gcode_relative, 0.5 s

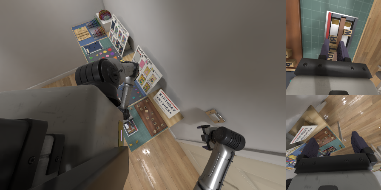R 518 8 1169, 0 0 -100, 0 -100 0, 94. L 55 160 888, 18 -38 -91, -90 -44 0, 25. Base. Head 85 68. Camera 165 57 1776, 3 37 -93, 100 -9 0

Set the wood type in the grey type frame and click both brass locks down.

T2 G91 G1 X0.8 Y-1.5 Z-16.9 A0.0 B0.0 C0.0 S18.1
